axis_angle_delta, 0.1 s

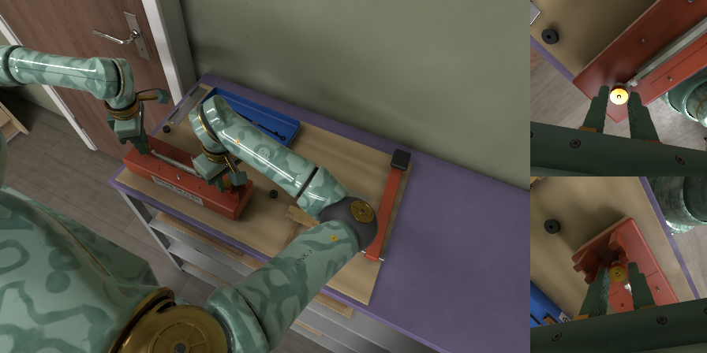R 407 -78 99, 0 -1 -100, -94 34 0, 25. L 410 162 99, 0 0 -100, -81 -59 0, 25. Base. Camera 101 -322 739, 48 23 -85, 44 -90 1

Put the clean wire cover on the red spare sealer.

right position: 0.0 0.0 0.1; rotation: -0.46 0.02 0.89 0.3; gripper: 3.5
left position: 0.0 -0.1 0.1; gripper: 3.5
base: 0.0 0.0 0.0
